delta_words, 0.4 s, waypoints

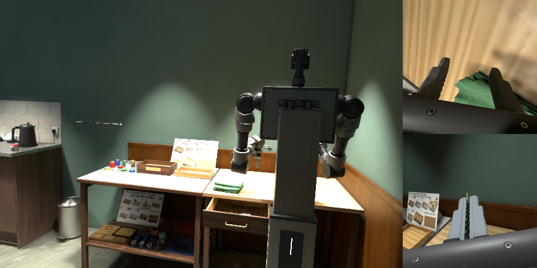R 638 139 1960, -28 -3 96, 96 -5 28, 3. L 421 427 1972, 15 84 52, -18 54 -82, 56. Base. Camera 1423, 0 12 99, 100 -3 0

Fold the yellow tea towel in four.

R left 2 up 2 near 3 tipaway 0 open 1 L left 1 up 1 near 3 tipaway 0 B524500483
